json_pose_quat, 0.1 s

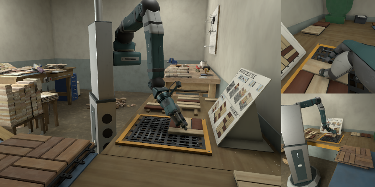R 123 -588 51, 51 -39 -77, -61 -79 0, 17, tips 15 25 124, 15 69 126, 6 43 74. Base. Camera -357 -1254 366, 38 90 -22, 92 -39 0
{"arm": {"position": [0.123, -0.588, 0.051], "rotation": [0.110, 0.890, -0.304, 0.322], "gripper": 0.017, "thumb": [0.015, 0.025, 0.124], "index": [0.015, 0.069, 0.126], "middle": [0.006, 0.043, 0.074]}, "base": [0.000, 0.000, 0.000]}

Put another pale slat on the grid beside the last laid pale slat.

{"arm": {"position": [0.135, -0.575, 0.053], "rotation": [0.110, 0.903, -0.277, 0.309], "gripper": 0.034, "thumb": [0.015, 0.012, 0.124], "index": [0.015, 0.081, 0.125]}}
